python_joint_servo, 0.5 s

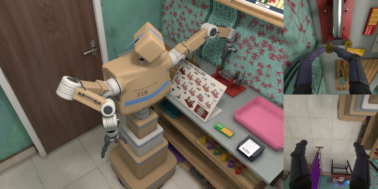R joints -13 134 16 133 -56 28 64, 274 -383 229, 0 0 -100, 0 100 0, 126, tips 0 -74 146, 0 74 147. L joints -5 118 -71 56 -22 61 168, 75 800 193, 0 1 -100, -2 -100 -1, 19, tips 0 15 145, 0 -21 146. Torso joints 503. Base. Camera 961 -687 1345, -58 42 -69, 60 80 -2
right.servo_j([-0.229, 2.337, 0.280, 2.323, -0.982, 0.480, 1.110])
right.gripper.move(0.126)
right.move_thumb(0.000, -0.074, 0.146)
right.move_index(0.000, 0.074, 0.147)
left.servo_j([-0.083, 2.059, -1.247, 0.969, -0.386, 1.056, 2.936])
left.gripper.move(0.019)
left.move_thumb(0.000, 0.015, 0.145)
left.move_index(0.000, -0.021, 0.146)
torso.move(0.503)
base.move(0.000, 0.000, 0.000)

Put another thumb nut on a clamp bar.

right.servo_j([-0.229, 2.338, 0.280, 2.323, -0.982, 0.480, 1.111])
left.servo_j([-0.086, 2.030, -1.238, 0.958, -0.387, 1.034, 2.938])
left.gripper.move(0.005)
left.move_thumb(0.000, 0.003, 0.140)
left.move_index(0.000, -0.002, 0.140)
